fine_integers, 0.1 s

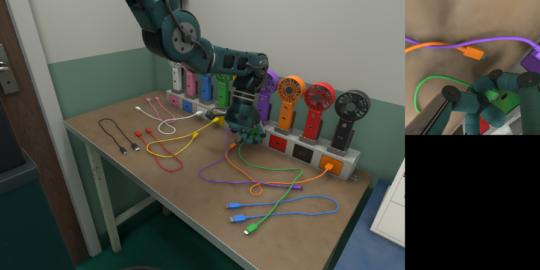R 470 -70 19, 28 -2 -96, 96 3 28, 15, tips 0 30 105, 9 5 133, -7 4 133. Base. Camera -111 -419 439, 64 58 -50, 68 -73 1
46953,-6990,1885,20298,20855,2668,1546,0,2958,10457,927,535,13329,-676,390,13298,0,0,0

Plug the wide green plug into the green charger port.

47266,-6960,1781,20087,21131,2987,3,0,2949,10454,18,-26,12506,416,-205,12406,5,0,1
